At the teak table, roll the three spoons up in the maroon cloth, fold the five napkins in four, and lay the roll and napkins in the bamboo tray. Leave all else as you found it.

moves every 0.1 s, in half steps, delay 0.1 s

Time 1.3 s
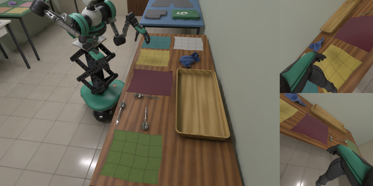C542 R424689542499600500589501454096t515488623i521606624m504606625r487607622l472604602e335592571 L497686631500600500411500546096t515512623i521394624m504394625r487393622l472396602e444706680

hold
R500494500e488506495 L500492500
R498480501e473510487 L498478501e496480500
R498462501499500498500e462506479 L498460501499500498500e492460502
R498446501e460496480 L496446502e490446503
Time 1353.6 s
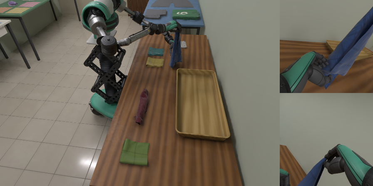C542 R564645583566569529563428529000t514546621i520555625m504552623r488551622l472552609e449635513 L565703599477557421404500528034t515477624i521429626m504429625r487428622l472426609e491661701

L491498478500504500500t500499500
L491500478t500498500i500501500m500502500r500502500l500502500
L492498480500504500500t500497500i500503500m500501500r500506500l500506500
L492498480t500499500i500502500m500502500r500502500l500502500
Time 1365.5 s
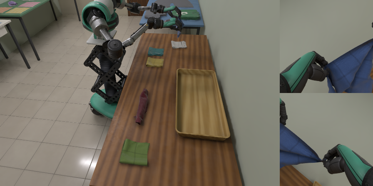C542 R566643583570571504571430505000t515547621i522555625m504552623r488551622l472552609e456644520 L575643642567570476431571514000t515455621i521443625m504446624r487448622l472446609e485648730

hold
hold
hold
hold
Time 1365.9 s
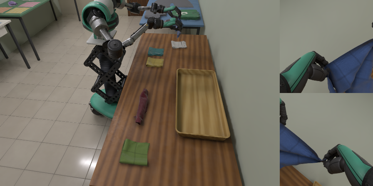C542 R566643583570571504571430505000t515547621i522555625m504552623r488551622l472552609e456644520 L575643642567570476431571514000t516455621i522443625m504446624r487449622l472447609e485648730

hold
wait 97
R499498503 L498500501499500503500
R498494505500498500500 L498502501497500504500
R497490508 L497504504497502506500
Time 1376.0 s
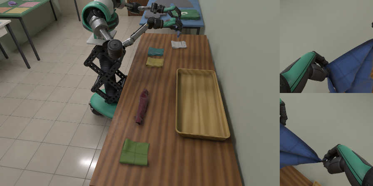C542 R566643583570571504571430505000t515547621i522555625m504552623r488551622l472552609e456644521 L574643642566571475430570514000t516455621i522443625m504446624r487449622l472447609e485648730

R498484510501498497500 L496510505494504510500
R498480513500498496500 L494512505491504514500
R496478518500496496500 L494516505490504516500
R495476521500496496500 L492516506490504519500
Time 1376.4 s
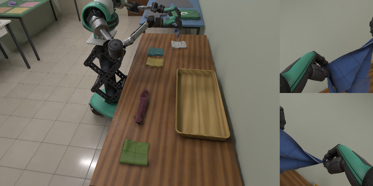C542 R566639585571570505569428506000t515547621i522555625m504552623r488551622l472552609e457644521 L573645643560574471425565512000t516455621i522443625m504446624r487449622l472447609e484648732

R495472521502496495500 L492520506489506522500
R497470520502496495500 L492520506487506523500
R495470521500496496500 L492522506487506523500
R495472521500496496500 L492522506486506521500
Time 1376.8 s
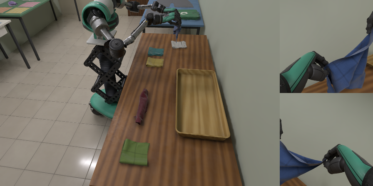C542 R565634589573567508567426507000t515547621i522555625m504552623r488551622l472552609e459644522 L571650644548579462417555511000t516455621i522443625m504446624r487449622l472447609e483646734

R495474521500496496500e511490503 L492522506486506521500
R495476521 L492520506486506521500
R494476519501498497500 L493518504486508521500
R494480519502498495500 L492520502488508520500
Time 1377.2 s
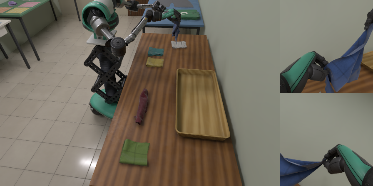C542 R564629594575566509565425509000t515547621i522555625m504552623r488551622l472552609e461642523 L569654644534581452410543509000t516455621i522443625m504446624r487449622l472447609e481645736

R495480516502498495500 L491520496488508520500
R495480516500498496500 L490522489486510521500e502490504
R493478517500498496500 L492524484485512524500m500504498
R492478520502498495500 L489524479485514524500
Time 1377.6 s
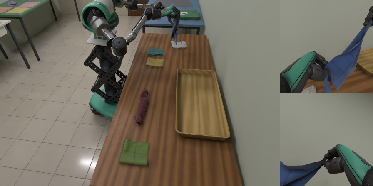C542 R563625597577563511562422509000t515547621i522555625m504552623r488551622l472552609e463642524 L567658643519580443406531512000t516455621i522443625m504446624r487449622l472447609e481644738

R492480520502498495500 L489526474483516523500
R492480520 L488526472483516523500
R492480520500498496500 L489526470484514522500
R493482517500498496500 L489524470485514519500
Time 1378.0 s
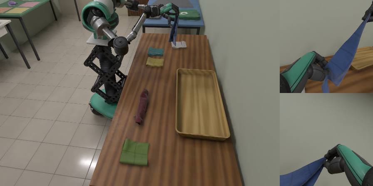C542 R562621601578561512560421510000t515547621i522555625m504552623r488551622l472552609e465642526 L564664637500574433403517519000t516455621i522443625m504446624r487449622l472447609e482644736

R494484514500498496500 L490522472485512519500
R495484512501498497500 L490520476488510515500t502487494
R495486512501498497500 L491516478490510515500
R496490509 L494510485494508510500
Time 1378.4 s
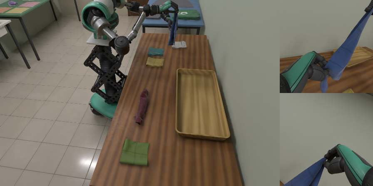C542 R561618604580559514558419510000t515547621i522555625m504552623r488551622l472552609e467642528 L562668631486567427404508526000t516454621i522443625m504446624r487449622l472447609e484647732

R497494506501500497500 L496506488495504507500
Lt501492497i498510496m500502499r500498500l500498500
Lt500503501i499503499m500498500r500494500l500494500
Lt500510503i499499500m500495501r500492500l500493500
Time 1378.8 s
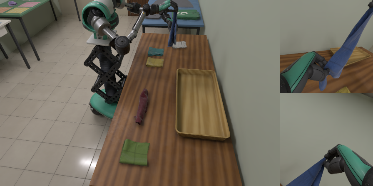C542 R560617605581558514557418510000t515547621i522555625m504551623r488551622l472552609e468643528 L561669629481564426404504529000t515455621i521443625m504446624r487448622l472446609e485648730

R500500500 Lt500511503i500498500l500493500
Lt500510503r500496500
Lt500506501i500497500m500497500r500497500l500496500
Lt500505500i500495500m500495500r500495500l500495500
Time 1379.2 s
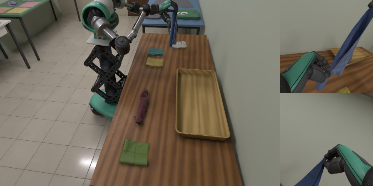C542 R560617605581558514557418510000t515547621i522555625m504551623r488551622l472552609e468643528 L561669629481564426404504529010t515466625i521441625m504441625r487441622l472439609e485648730

hold
hold
Lt500502500i500498500m500498500r500498500l500498500
Lt500505500i500495500m500495500r500495500l500495500
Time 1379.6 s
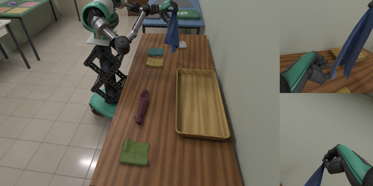C542 R560617605581558514557418510000t515547621i522555625m504551623r488551622l472552609e468643528 L561669629481564426404504528018t515469624i521437625m504437625r487436622l472434609e485648730

Lm500496500
Li500497500
hold
hold
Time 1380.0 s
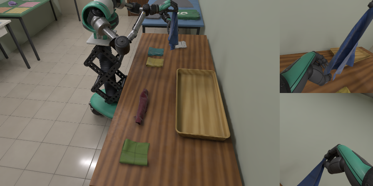C542 R560617605581558514557418510000t515547621i522555625m504551623r488551622l472552609e468643528 L561669629481564426404504528027t515474624i521432625m504432625r487432622l472430609e485648730

Lt500503500i500498500m500497500r500498500l500498500
Lt500505500i500495500m500495500r500496500l500496500
Li500496500r500496500
hold
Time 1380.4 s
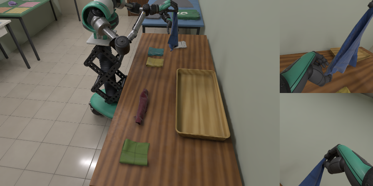C542 R560617605581558514557418510000t515547621i522555625m504551623r488551622l472552609e468643528 L561669629481564426404504528033t515477624i521429625m504429625r487429622l472427609e485648730

hold
L499502503
L501504506
L502506512
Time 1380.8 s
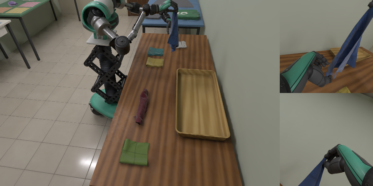C542 R560617605581558514557418510000t515547621i522555625m504551623r488551622l472552609e468643528 L561669630481564426404504529036t515479624i521428625m504428625r487427622l472426609e485648730

L501506515
L502506517
L502506517
L503506514
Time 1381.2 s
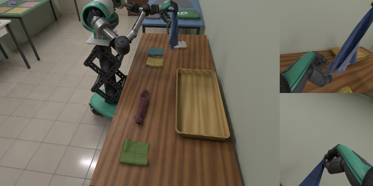C542 R560617605581558514557418510000t515547621i522555625m504551623r488551622l472552609e468643528 L561671633481564426404504528036t515479624i521428625m504427625r487427622l472426609e484649731

L500506509
hold
hold
hold
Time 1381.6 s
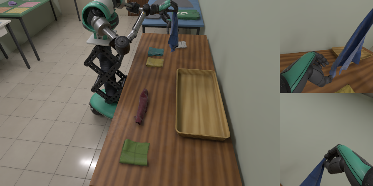C542 R560617605581558514557418510000t515547621i522555625m504551623r488551622l472552609e468643528 L561672634481564426404504528036t515479624i521428625m504427625r487427622l472426609e483649732

hold
hold
hold
hold
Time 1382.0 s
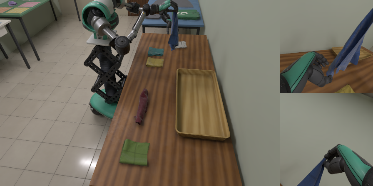C542 R560617605581558514557418510000t515547621i522555625m504551623r488551622l472552609e468643528 L561672634481564426404504528036t515479624i521428625m504427625r487427622l472426609e483649732

hold
hold
hold
hold
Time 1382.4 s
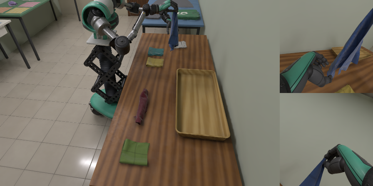C542 R560617605581558514557418510000t515547621i522555625m504551623r488551622l472552609e468643528 L561672634481564426404504528036t515479624i521428625m504427625r487427622l472426609e483649732

hold
hold
hold
hold
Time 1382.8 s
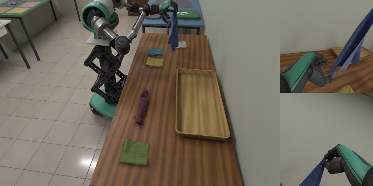C542 R560617605581558514557418510000t515547621i522555625m504551623r488551622l472552609e468643528 L561672634481564426404504528036t515479624i521428625m504427625r487427622l472426609e483649732

hold
hold
hold
hold
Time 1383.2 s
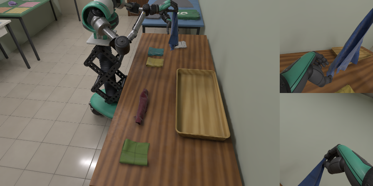C542 R560617605581558514557418510000t515547621i522555625m504551623r488551622l472552609e468643528 L561672634481564426404504529036t515479624i521428625m504427625r487427622l472426609e483649732

hold
hold
hold
hold
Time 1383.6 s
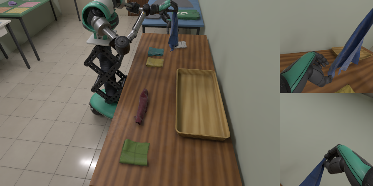C542 R560617605581558514557418510000t515547621i522555625m504551623r488551622l472552609e468643528 L561672634481564426404504528036t515479624i521428625m504427625r487427622l472426609e483649732

hold
hold
hold
hold
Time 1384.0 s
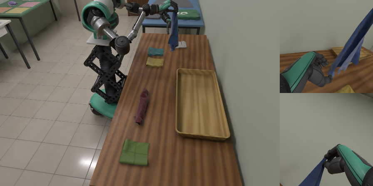C542 R560617605581558514557418510000t515547621i522555625m504551623r488551622l472552609e468643528 L561672634481564426404504528036t515479624i521428625m504427625r487427622l472426609e483649732

hold
hold
hold
hold
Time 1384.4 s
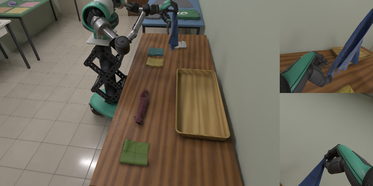C542 R560617605581558514557418510000t515547621i522555625m504551623r488551622l472552609e468643528 L561672634481564426404504528036t515479624i521428625m504427625r487427622l472426609e483649732

hold
hold
hold
hold
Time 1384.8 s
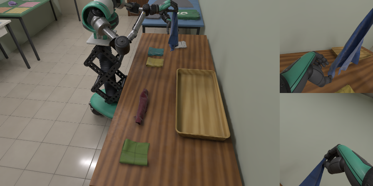C542 R560617605581558514557418510000t515547621i522555625m504551623r488551622l472552609e468643528 L561672634481564426404504528036t515479624i521428625m504427625r487427622l472426609e483649732

hold
hold
hold
hold
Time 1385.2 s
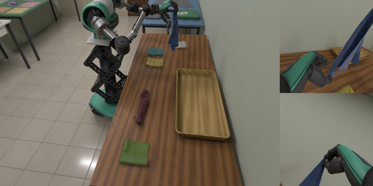C542 R560617605581558514557418510000t515547621i522555625m504551623r488551622l472552609e468643528 L561672634481564426404504528036t515479624i521428625m504427625r487427622l472426609e483649732

hold
hold
hold
L497502499498500501500t500499500i500501500r500501500
L494508497495500503500t500498500i500502500m500502500r500502500l500501500
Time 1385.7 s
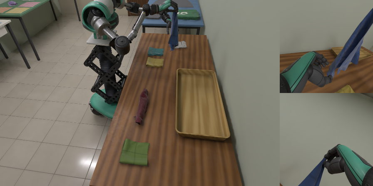C542 R560617605581558514557418510000t515547621i522555625m504551623r488551622l472552609e468643528 L561672634481564426404504528036t515479624i521428625m504427625r487427622l472426609e483649732

L488514490491498505500t501495500m500501500
L484518486490496507500t500498500i500502500m500502500r500502500l500502500
L480520483489494508500t500497500i500502500
L482522482489494508500t501492498i500505499m500503499r500502500l500502500
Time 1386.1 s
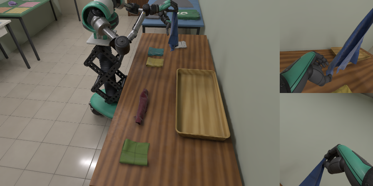C542 R560617605581558514557418510000t515547621i522555625m504551623r488551622l472552609e468643528 L559674633480560422404503527031t515475624i521430625m504429625r487429622l472427609e481651732

L485518481489496506500t500499500i500501500m500501500
L487512480493498504500t500494499i500503499m500502500
L491506478t499504501i500498500
L492502477
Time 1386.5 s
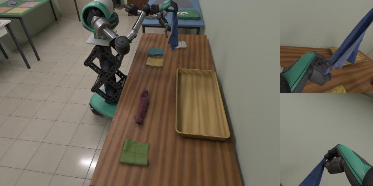C542 R560617605581558514557418510000t515547621i522555625m504551623r488551622l472552609e468643528 L556677629480553418403500524025t515472624i521433625m504431625r487431622l472429609e480654731

L494498476i500498501
L495498478e511498492
L497498477
L498498479
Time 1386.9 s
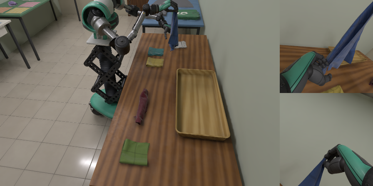C542 R560617605581558514557418510000t515547621i522555625m504551623r488551622l472552609e468643528 L555677624480553418403500524028t515474624i521431625m504432625r487431622l472429609e481654730

L497498481
L495498487i500501500l500501500
L494498492
L493496495r500501500l500502500
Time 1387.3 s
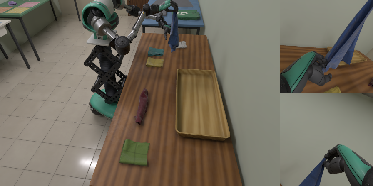C542 R560617605581558514557418510000t515547621i522555625m504551623r488551622l472552609e468643528 L555677620480553418403500524028t515474624i521432626m504432625r487431622l472429609e482655728

L489494497t500499500m500501500
L487490498i500501500
L486488498t501496499i500503499r500506500l501506500
L488490499t500499500i500501500m500501500r500501500l501501500
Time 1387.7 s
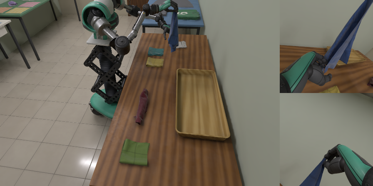C542 R560617605581558514557418510000t515547621i522555625m504551623r488551622l472552609e468643528 L553676619480553418403500524027t515474624i521433626m504433625r487432622l472430609e482654728

L490492498t500497500i500502500r500505500l500505500
L493494499t501494499i500504500m500501500
Lt500501500i500499500r500498500l500498500
Li500498500
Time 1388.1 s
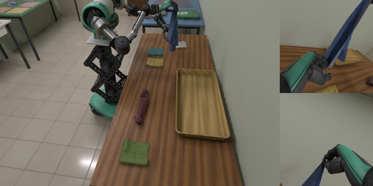C542 R560617605581558514557418510000t515547621i522555625m504551623r488551622l472552609e468643528 L551675619480553418403500524021t515471624i521435625m504433625r487437622l472435609e482654729

hold
hold
L500498500
hold
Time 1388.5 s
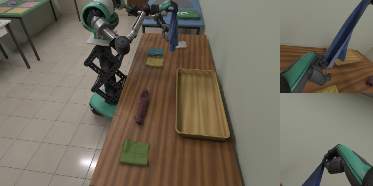C542 R560617605581558514557418510000t515547621i522555625m504551623r488551622l472552609e468643528 L551674619480553418403500524024t515473624i521434625m504434625r487433622l473432609e481654729

hold
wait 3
L502500499500498500500
L503500496
L505498493500496500500
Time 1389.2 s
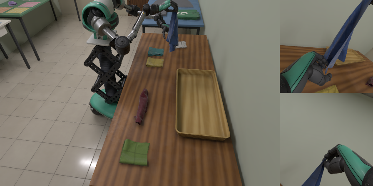C542 R560617605581558514557418510000t515547621i522555625m504551623r488551622l472552609e468643528 L551674619480553417403500523025t515473624i521434625m504434625r487433622l473432609e482654729

L509498491500494500500
L508498489500492500500
L508500489500492500500
L507500492
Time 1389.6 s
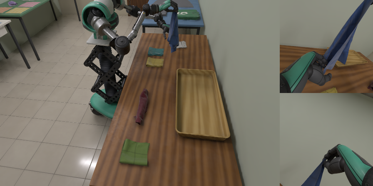C542 R560617605581558514557418510000t515547621i522555625m504551623r488551622l472552609e468643528 L552674617484553417402500519025t515473624i521434625m504434625r487433622l473432609e482655728

L506500495500496500500
hold
hold
hold
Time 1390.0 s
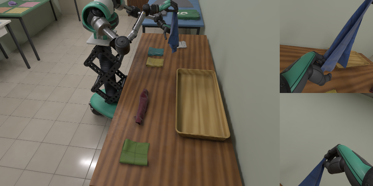C542 R560617605581558514557418510000t515547621i522555625m504551623r488551622l472552609e468643528 L554674616486553416401500517025t515473624i521434625m504434625r487433622l473432609e482656726

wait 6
Lt500498500i500502500m500502500r500502500l500502500
L503498501t501496499m500501500r500506500l500505500
L504498500t500499500i500502500m500501500r500503500l500502500
L504498500t500497500i500505500m500504500r500504500l500504500
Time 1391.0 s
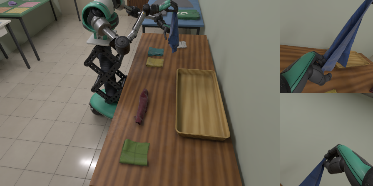C542 R560617605581558514557418510000t515547621i522555625m504551623r488551622l472552609e468643528 L554674616486553416401500517022t515472624i521435625m504435625r487435622l473433609e483656726

L504500498t500498501
L504500500i500505500m500504501r500504500l500504500
L504500500t500497500i500503500m500504500
L504498500t500495500i500504500m500505500r500504500l500504500
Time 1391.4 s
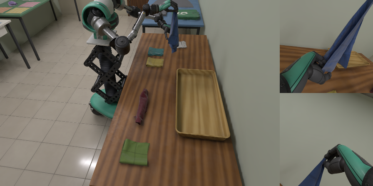C542 R560617605581558514557418510000t515547621i522555625m504551623r488551622l472552609e468643528 L555674616485553416401500517015t515469624i521440625m504439625r487439622l472437609e483656726

L504498498
L504498500t500496500i500505500m500505500r500505500l500505500
Lt500496500i500506500m500505500r500506500l500505500
L503500501t500496500i500506500m500505500r500506500l500505500
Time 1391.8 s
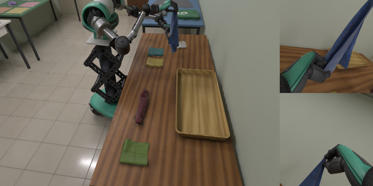C542 R560617605581558514557418510000t515547621i522555625m504551623r488551622l472552609e468643528 L556674616486553416401500517006t515464624i521444626m504444625r487443622l472442609e484656725

L502500499t500496500i500506499m500505500r500506499l500505500
Lt500495500i500506498m500505500r500505499l500505500
Lt500494500m500505500l500505500
Lt500493500r500502500
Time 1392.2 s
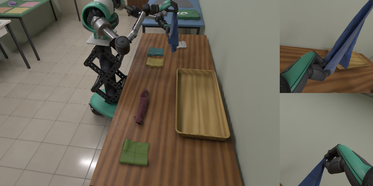C542 R560617605581558514557418510000t515547621i522555625m504551623r488551622l472552609e468643528 L556674616486553416401500517000t515462625i521449626m504450626r487451621l472448609e484656725

Lt501490497i499506498m500502499
Lt502481493i498511496m501505497
Lt503473488i498516494m501508496
Lm501508496
